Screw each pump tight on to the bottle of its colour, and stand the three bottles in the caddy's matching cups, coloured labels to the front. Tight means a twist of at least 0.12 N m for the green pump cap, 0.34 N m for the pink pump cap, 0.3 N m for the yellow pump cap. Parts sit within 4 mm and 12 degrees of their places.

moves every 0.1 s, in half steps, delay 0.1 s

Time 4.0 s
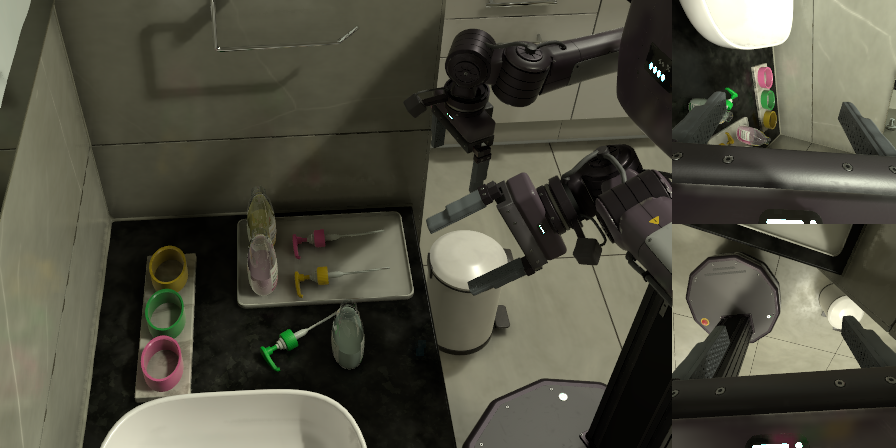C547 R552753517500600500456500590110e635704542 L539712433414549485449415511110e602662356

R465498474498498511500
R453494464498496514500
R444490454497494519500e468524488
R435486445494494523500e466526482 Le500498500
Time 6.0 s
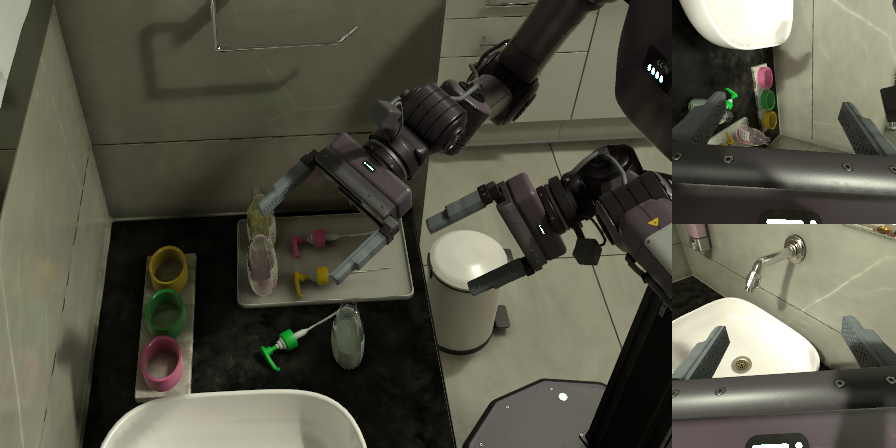C547 R492685414430527434429482568110e565714522 L539712433414549485449415511110e602662356

R561408394484458526500e416446478
R564424407488458521500e419440481
R566438420493458517500e424434482
R565454433498458514500e430430488
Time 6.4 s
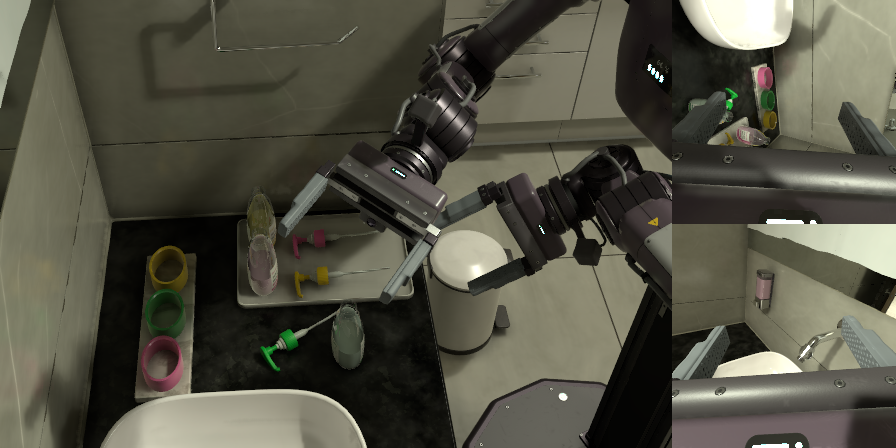C547 R504665390450506413416474547110e546703517 L539712433414549485449415511110e602662356

R559470444502460510500e438426487
R549482459507464507500e444424490
R540490470512468504500e451424493
R531498481515472504500e458424495
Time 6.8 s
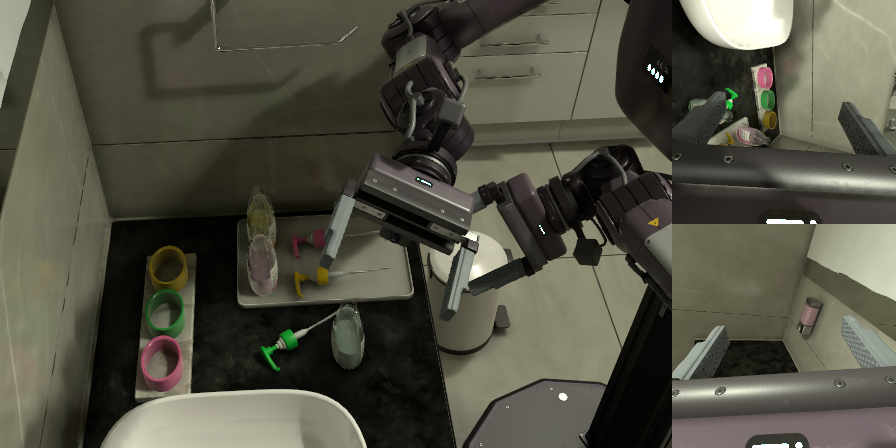C547 R516658377477504403408466521110e533688514 L539712433414549485449415511110e602662356

R520504491517476500500e464426498
R512506499519480499500e470430499
R502506506519484496500e476432500
R497506509519490496500e480434499
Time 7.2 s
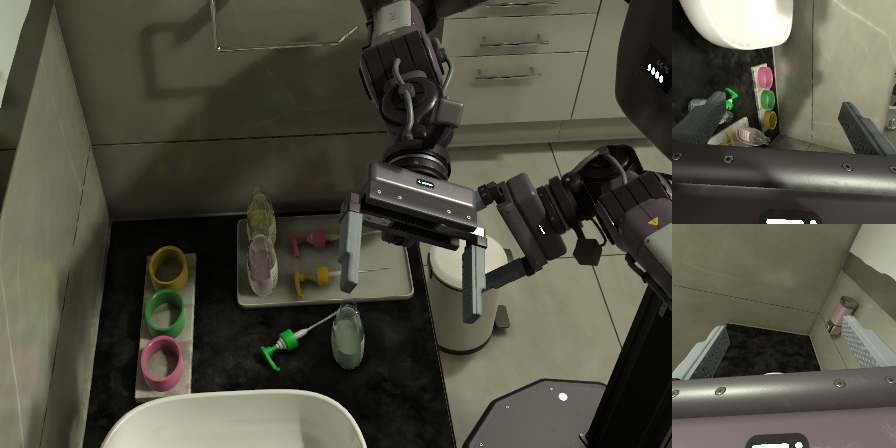C547 R520659374495516401407464499110e525672514 L539712433414549485449415511110e601662356

R492504513519492496500e485442503
R490504517517494496500e490450502
R488502518515496494500e492456503
R487500519514498495500e494460502
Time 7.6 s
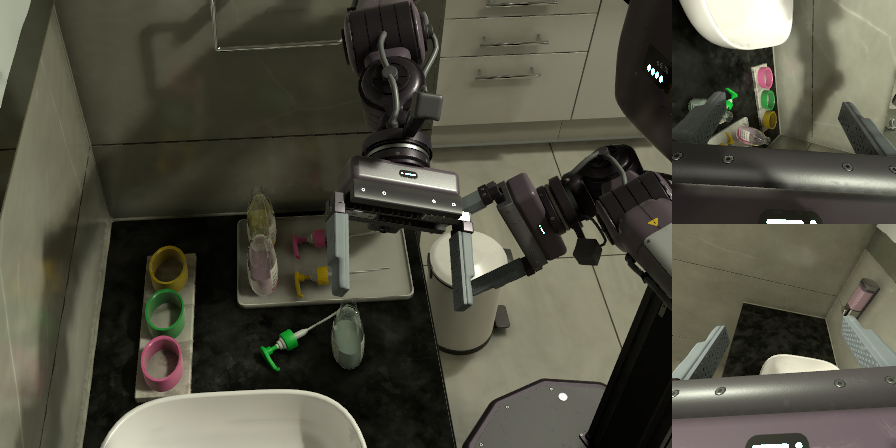C547 R518660376502530405406469488110e521659516 L539712433414549485449415511110e601662356

R487498516512500496500e496462501
R490498514510500498500e497470500
R494498512508500497500e498478497
R494500509
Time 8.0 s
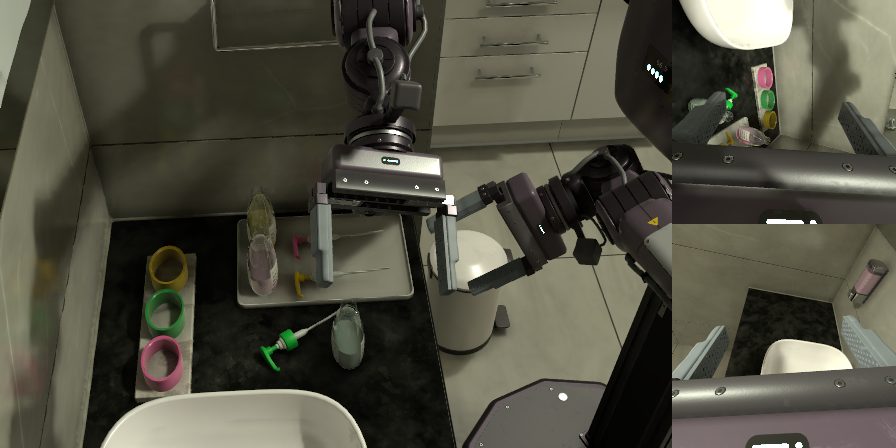C547 R515660380504538408405473485110e520651517 L539712433414549485449415511110e602662356

R497498507502500499500
hold
hold
hold
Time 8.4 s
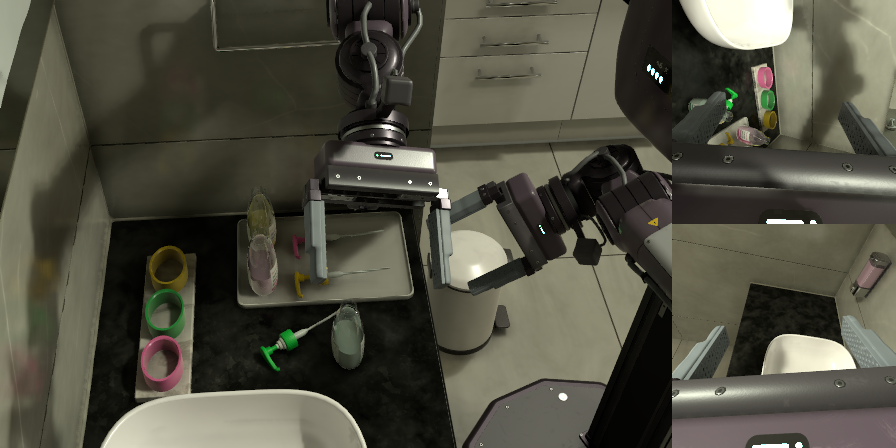C547 R514660381504540409404475485110e520650517 L539712433414549485449415511110e602662356

hold
hold
R506496501
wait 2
R504498502
hold
B500501499
B497507493
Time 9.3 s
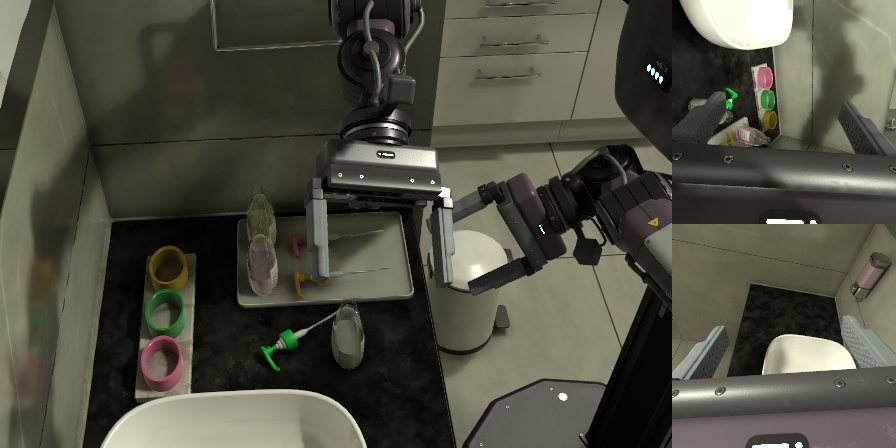C547 R514660381504540409404475485110e520650517 L539712433414549485449415511110e602662356

B492517481
L506498498 B488530467
B484541456
B481550448
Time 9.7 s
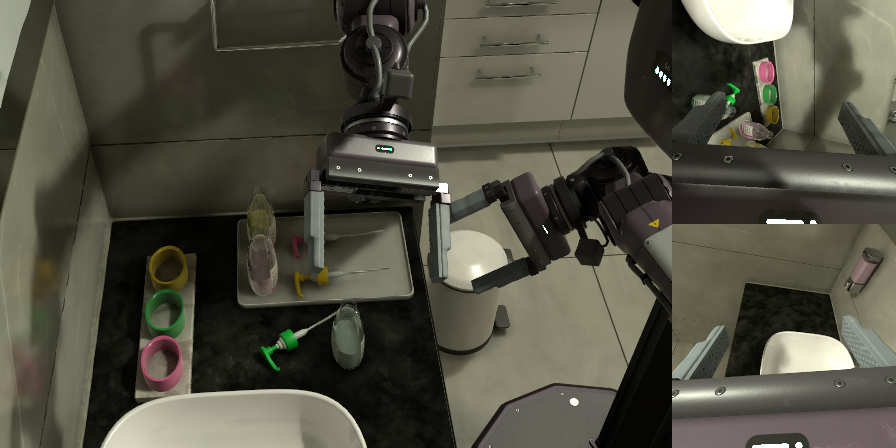C547 R513660384499540408404475490110e528650519 L541712435414549490450415514110e601662353

B479555443
B479556440
B480554441
B482549446
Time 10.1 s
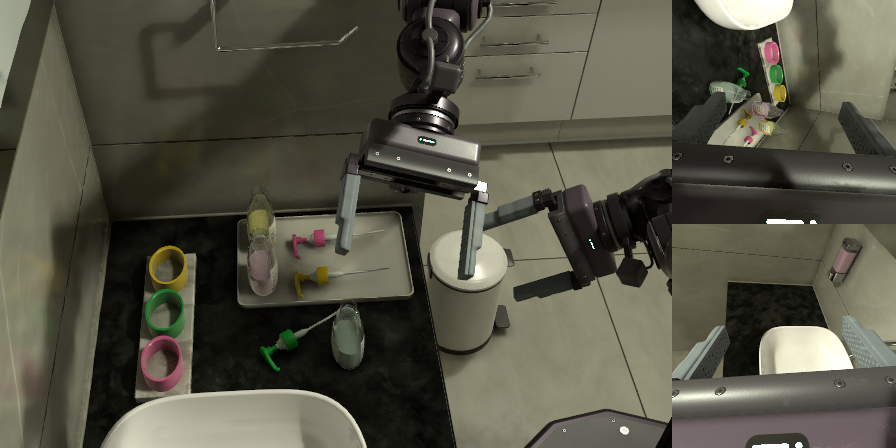C547 R520660386484540410404474506110e555649518 L555712432413549505453414522110e598662343

B484542455
B487532465
B492520478
B497508490
